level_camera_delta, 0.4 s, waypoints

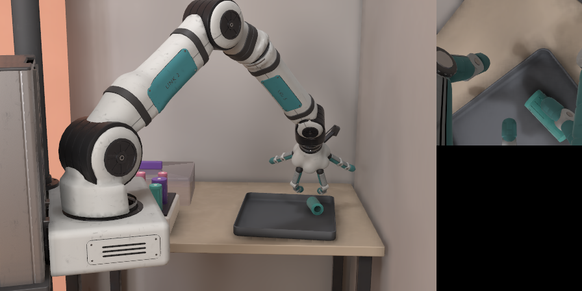R 257 465 1689, 13 75 64, -18 66 -73, 74, tips 0 -45 147, 107 -35 134, 27 36 147, -26 36 147, -113 -37 129. Base. Camera 554, 0 22 98, 100 0 0

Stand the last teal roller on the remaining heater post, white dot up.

R501511508485464499499t500500500i504499497m500499500r500500500l500500500 B500500500
